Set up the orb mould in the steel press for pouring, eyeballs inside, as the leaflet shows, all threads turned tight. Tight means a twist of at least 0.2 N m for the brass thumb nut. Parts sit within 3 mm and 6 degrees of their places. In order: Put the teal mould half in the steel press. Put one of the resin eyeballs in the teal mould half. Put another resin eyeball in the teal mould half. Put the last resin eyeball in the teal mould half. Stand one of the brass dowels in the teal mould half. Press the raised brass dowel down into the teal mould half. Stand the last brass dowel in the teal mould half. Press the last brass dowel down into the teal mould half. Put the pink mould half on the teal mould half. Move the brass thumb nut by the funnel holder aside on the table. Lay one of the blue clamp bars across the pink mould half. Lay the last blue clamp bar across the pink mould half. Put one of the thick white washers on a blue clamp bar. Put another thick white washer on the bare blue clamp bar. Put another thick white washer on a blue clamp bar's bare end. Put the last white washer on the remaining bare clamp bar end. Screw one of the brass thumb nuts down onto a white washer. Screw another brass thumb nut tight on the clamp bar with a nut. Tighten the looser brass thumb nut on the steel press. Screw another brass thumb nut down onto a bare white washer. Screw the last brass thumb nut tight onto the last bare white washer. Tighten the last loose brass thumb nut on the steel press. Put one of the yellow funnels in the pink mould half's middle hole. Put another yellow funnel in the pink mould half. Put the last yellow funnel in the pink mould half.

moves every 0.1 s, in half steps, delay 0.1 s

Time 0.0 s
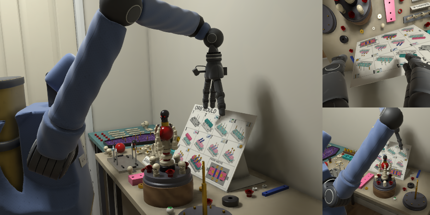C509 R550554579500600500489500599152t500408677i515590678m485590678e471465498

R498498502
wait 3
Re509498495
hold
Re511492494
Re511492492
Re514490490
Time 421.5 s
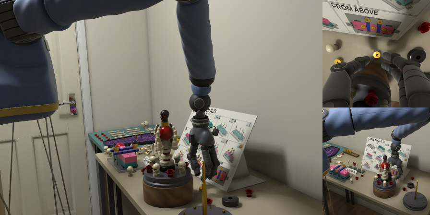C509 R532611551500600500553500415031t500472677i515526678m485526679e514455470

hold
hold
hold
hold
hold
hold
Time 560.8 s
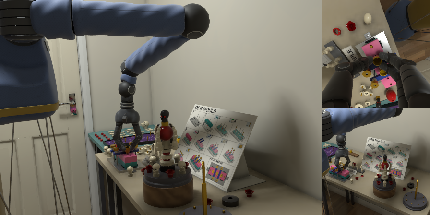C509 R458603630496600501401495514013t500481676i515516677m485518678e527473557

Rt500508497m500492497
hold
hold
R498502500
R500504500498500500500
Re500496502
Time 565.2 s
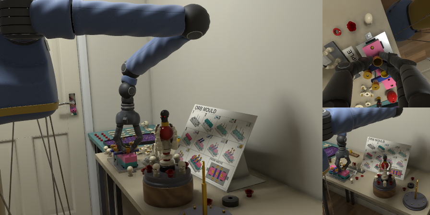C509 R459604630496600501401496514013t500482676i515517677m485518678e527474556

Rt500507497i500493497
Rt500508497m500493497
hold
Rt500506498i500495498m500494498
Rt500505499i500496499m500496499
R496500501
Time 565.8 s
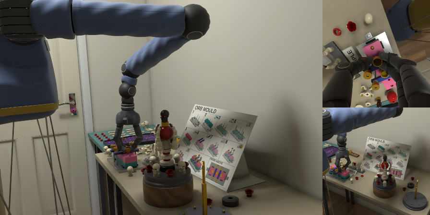C509 R459604630496600501401496514013t500482676i515516677m485517678e527474556

R496502501t500505498
R498504500t500506498
R498506500t500507497i500494498m500496499
R498508500t500508497
Rt500509496i500493497m500495499
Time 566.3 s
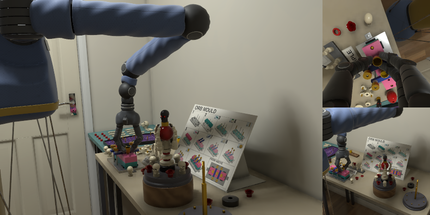C509 R459604630496600502401496513013t500481676i515516677m485516677e527474556

R500510500t500509497
hold
hold
R498510502
R498510502496502497500
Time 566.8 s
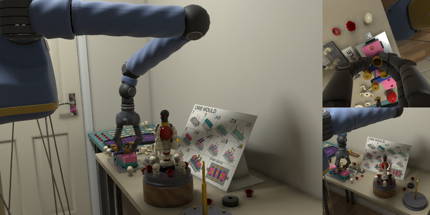C509 R459604630495600502401495513012t500481676i515516677m485517676e527475555

hold
hold
R500498500i500495499m500494500
R500486500
R499464508
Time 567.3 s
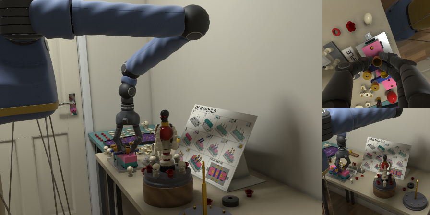C509 R459604630496600501401496514013t500482676i515516677m485517678e527474556

R498446516t500505498i500496499m500495498
R497444520500500500500e499456508
R497458518e499464504
R500480514
R500500510
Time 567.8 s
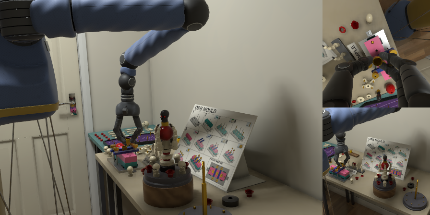C509 R459593633496600501401496514013t500481676i515517678m485517678e527465558

R497510504
hold
hold
hold
hold
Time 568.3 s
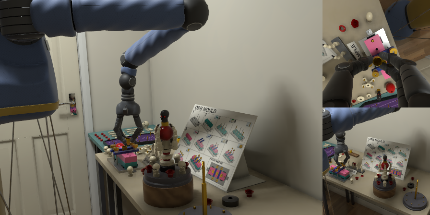C509 R459594634496600501401496514013t500481676i515517678m485517678e527466559

R498498502
hold
hold
R497504493
R496510487
R494522485
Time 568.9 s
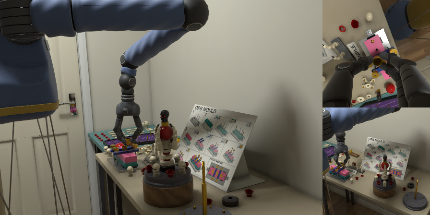C509 R459595633496600501401496514013t500481676i515517678m485517677e527466559

R496534487
R497536491500500498500
R498528498
R496518499
R496510501
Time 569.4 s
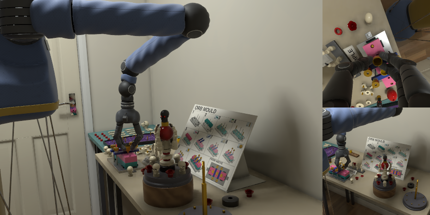C509 R459603631496600501401496514013t500481676i515517678m485517677e527473557

hold
hold
R498498500
hold
hold
hold
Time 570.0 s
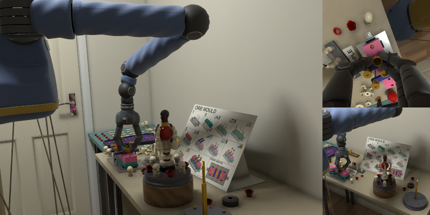C509 R459604630497600501401497514013t500481676i515517678m485517677e527474557

hold
Rt500504499i500495498m500495498
hold
hold
hold
hold
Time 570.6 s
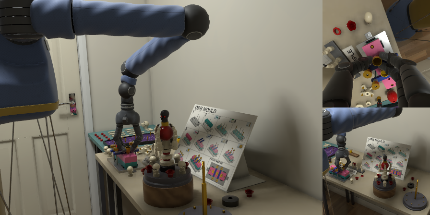C509 R459604630497600501401497514013t500481677i515516677m485516677e527474557

R498500502
R500502502
R498504502
R498506502t500506497
Rt500507497i500495498m500495498
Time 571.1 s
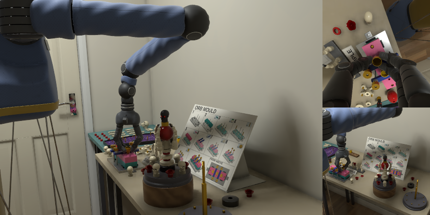C509 R459604631497600501401496514013t500480677i515516677m485515676e527474557

R500506500t500508497i500494498
R500508500t500508497m500495499
hold
R500508500498500500500
hold
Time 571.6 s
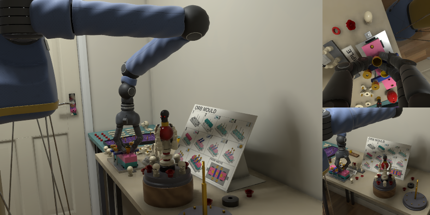C509 R459605631496600502401496514013t500481676i515516677m485515676e527475557

hold
R500496500
R500484502e502482502
R497462506t500506498m500495499e501466504
R496444512t500505499i500495499m500496499
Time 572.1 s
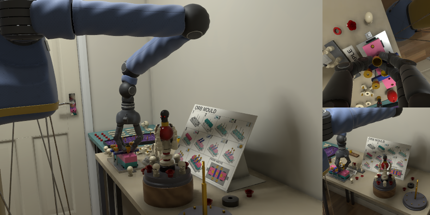C509 R459603631496600501401496514013t500481676i515516677m485516677e527473557

R498444516
R500458516t500506498i500495498
R498482512500500502500t500506498i500496498
R499502508
R498508502
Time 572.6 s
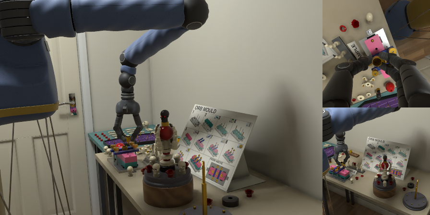C509 R459593634496600501401495514013t500480677i515516677m485516677e527466558

hold
hold
hold
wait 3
R495504493
R492510487
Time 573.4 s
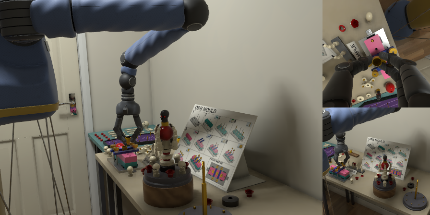C509 R459594634496600501401495514013t500480677i515516677m485516677e527466558

R491522482500500498500
R491532482501500496500
R494534489e501524496
R496528497e501520496
R498520502e501518494
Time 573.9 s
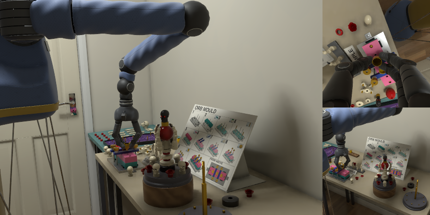C509 R458600630497600501401497514013t500480677i515516677m485516677e527471558

R496514501e501514496
hold
hold
hold
hold
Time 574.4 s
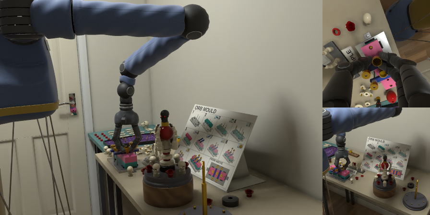C509 R458604630497600501401497514013t500480677i515516677m485516677e527474558

hold
R500498500
hold
R498500500
R498502502
R498504502
R498504502
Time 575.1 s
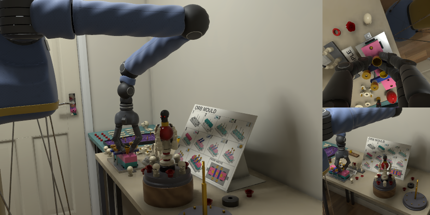C509 R458604630497600501401497514013t500480677i515516677m485516677e527474558

R498506500t500507497i500495498m500495498
R498506500500500500500t500508497i500494498m500495498
Rt500509497
R500506500m500494499
hold
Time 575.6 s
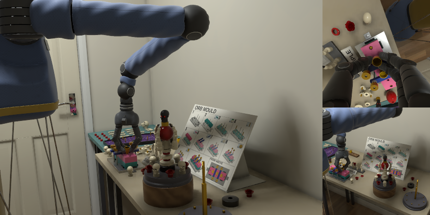C509 R458605630497600502401496514013t500481677i515516677m485515676e527474557

Rt500508497i500493498m500494499
hold
hold
R498494500
R498480502
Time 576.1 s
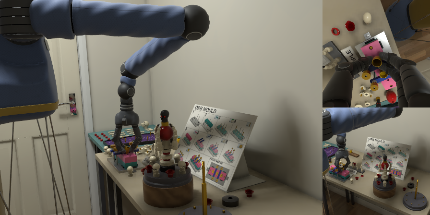C509 R458605630496600502401496514012t500481677i515516677m485515676e527474557

R499462508t500506498i500495498m500495499
R502448514498500500500t500505498i500496498m500496499
R503448519498500502500e499458504
R502458516
R502482514
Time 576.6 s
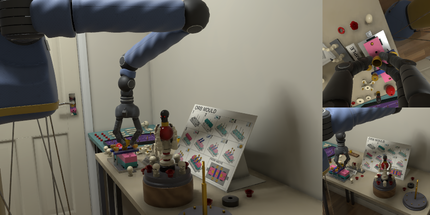C509 R459595632496600501401496514013t500481677i515516677m485516677e527467558

R500502510
hold
R498502502
hold
hold
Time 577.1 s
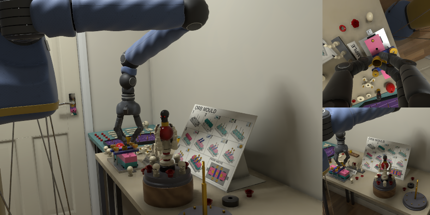C509 R459594634496600501401496514013t500481677i515516677m485516677e527466559

hold
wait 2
R495502493
R494508485500500498500
R493522479
R495532479501500496500
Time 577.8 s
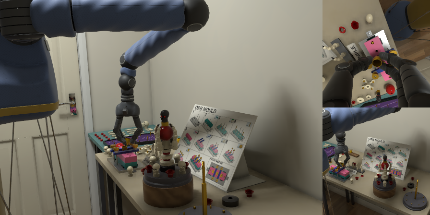C509 R459595632496600501401496514013t500481677i515516677m485516677e527467558

R496534487
R496528497
R496520501
R498512502t500503499m500496498
Rt500503499i500499500m500499500
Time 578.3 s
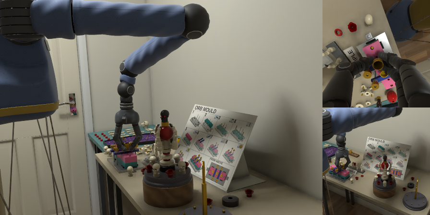C509 R459604629498600501401498514006t500485675i515513676m485513676e527474557

R498500500
Rt500503499
Rt500503499
Ri500498500m500498500
hold
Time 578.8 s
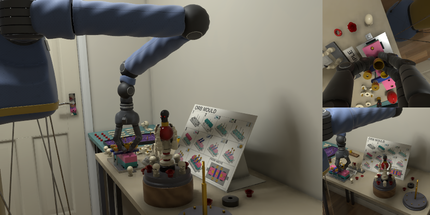C509 R459604629498600501401498514005t500486675i515514676m485513676e527474557

hold
Ri500498500
Rt500502500m500498500
R498498502
R498498502502500500500t500503499
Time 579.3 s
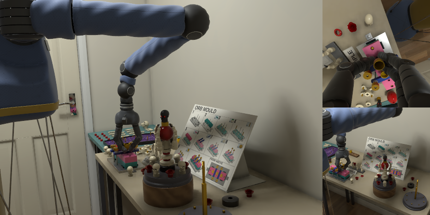C509 R459604629498600501401498514004t500487675i515513677m485513677e527474557

R498500502i500497499m500497499
R498502502t500503499
R498504502t500502500i500498500m500498500e500500498
R498504502
R498504500t500498501i500501501m500502501
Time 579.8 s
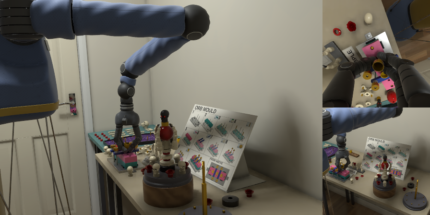C509 R459604630497600502401497514000t500489674i515511676m485510676e527474557

hold
R500506500
hold
R498506500t500498501i500501501
Ri500502501m500503502
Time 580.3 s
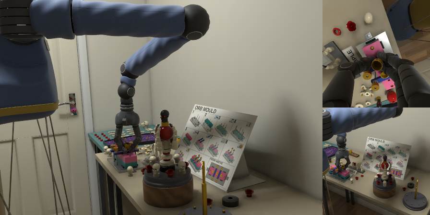C509 R459605630497600503401497514001t500487675i515512677m485510675e527474556

hold
hold
R500500500
R502496500
R504498501t500499500i500501500
